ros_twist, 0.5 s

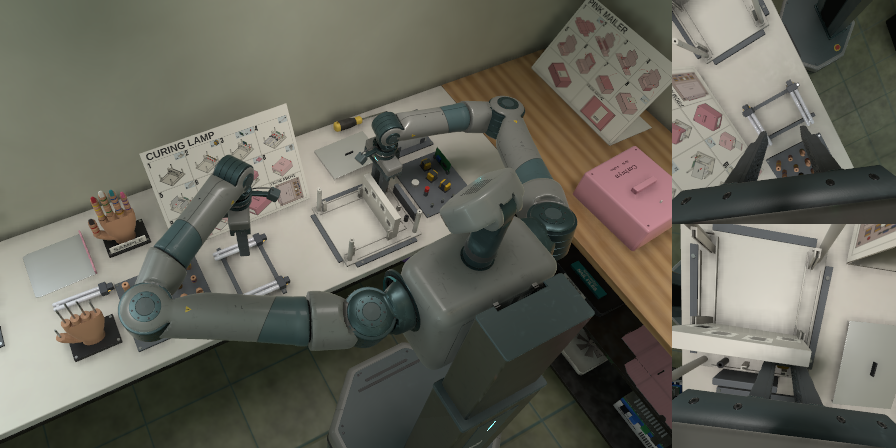R 540 -95 44, 0 0 -100, 100 0 0, 25. L 459 360 187, 0 0 -100, -94 35 0, 60. Base. Camera -354 589 1464, 49 -30 -82, -47 -88 4

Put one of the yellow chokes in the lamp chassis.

right_twist: {linear: {x: 0.002, y: 0.000, z: -0.021}, angular: {x: 0.00, y: 0.00, z: 0.00}}
right_gripper: {position: 0.000}
left_twist: {linear: {x: 0.000, y: 0.000, z: 0.000}, angular: {x: 0.00, y: 0.00, z: 0.00}}
left_gripper: {position: 0.060}
cmd_vel: {linear: {x: 0.000, y: 0.000}, angular: {z: 0.000}}
